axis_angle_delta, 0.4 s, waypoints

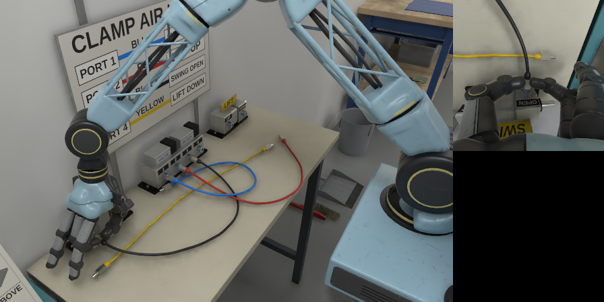R 658 376 41, -2 17 -99, -1 99 17, 6, tips 0 -18 158, 30 96 176, 0 12 161, -30 105 172. Camera 91 716 726, 44 -68 -58, -84 -54 0

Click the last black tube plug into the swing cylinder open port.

position: 1.1 0.0 0.0; rotation: 0.37 -0.91 -0.20 0.2; gripper: 0.0; thumb: 0.0 1.4 -0.9; index: 0.0 0.0 0.0; middle: 0.0 -2.4 -1.7; ring: 0.0 0.4 -0.3
